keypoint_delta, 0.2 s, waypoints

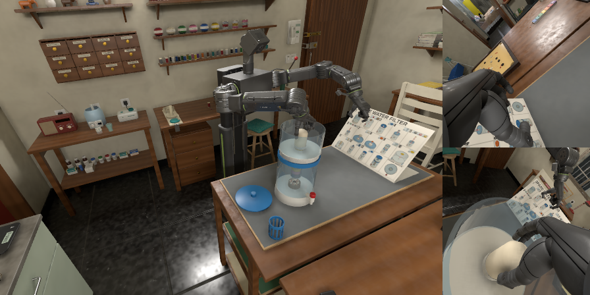R 316 461 843, -1 100 0, 76 1 65, 58, tips 13 4 104, 20 74 106, 5 74 105, -8 34 56, -18 33 50. L 662 506 1035, 0 100 0, -39 0 92, 34, tips 13 -7 93, 13 -71 93, 5 -37 62, -8 -34 56, -18 -33 50. Base. Camera 1570, -3 52 86, 100 7 0

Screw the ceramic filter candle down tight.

R501501500503500504496500497t500502500i500500500m500498500r500500499l500500500 L500500500499500504502500496t500500500i500500500m500500499r500500499l500500500 B500500500
